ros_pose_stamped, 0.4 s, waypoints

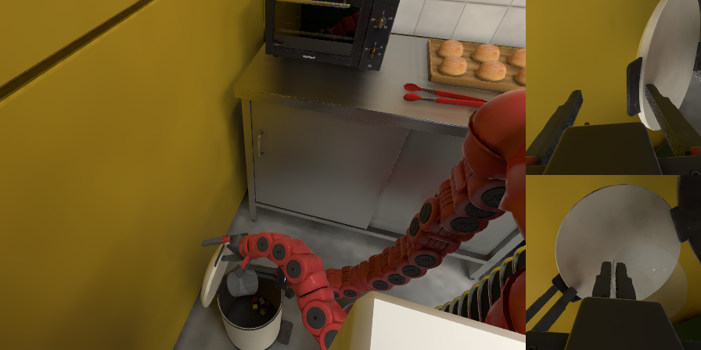R 613 -85 480, 100 10 0, -6 56 -83, 6. L 705 -45 629, 79 -1 -61, -61 -3 -79, 80. Camera 406 361 1509, 22 -64 -74, -95 -31 -1
right_pose: {position: {x: 0.6127, y: -0.0846, z: 0.4804}, orientation: {x: -0.362, y: 0.609, z: -0.300, w: 0.639}}
right_gripper: {position: 0.0059}
left_pose: {position: {x: 0.7049, y: -0.0445, z: 0.6292}, orientation: {x: -0.644, y: 0.625, z: -0.319, w: 0.303}}
left_gripper: {position: 0.0800}

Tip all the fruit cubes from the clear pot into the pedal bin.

right_pose: {position: {x: 0.6134, y: -0.0837, z: 0.4802}, orientation: {x: -0.362, y: 0.609, z: -0.300, w: 0.638}}
right_gripper: {position: 0.0002}
left_pose: {position: {x: 0.7049, y: -0.0445, z: 0.6292}, orientation: {x: -0.645, y: 0.624, z: -0.319, w: 0.304}}
